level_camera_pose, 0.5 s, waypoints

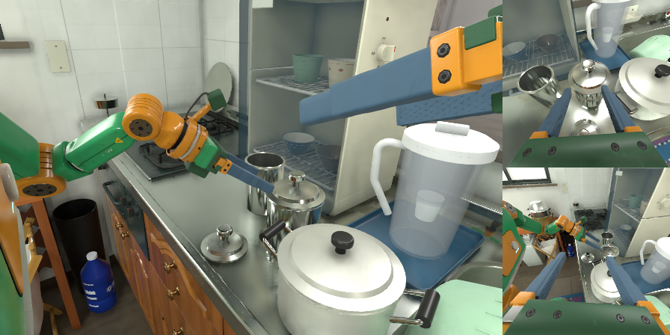R 85 54 215, -40 40 82, 91 10 39, 80. L 20 257 506, 76 58 30, 37 -1 -93, 58. Camera 1265, 1 42 91, 100 -2 0
R521514304460540582591510539080 L505564376576558530537499407058

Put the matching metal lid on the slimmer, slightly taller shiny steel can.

R521514304460540582592510539080 L481579372576558530537500407058
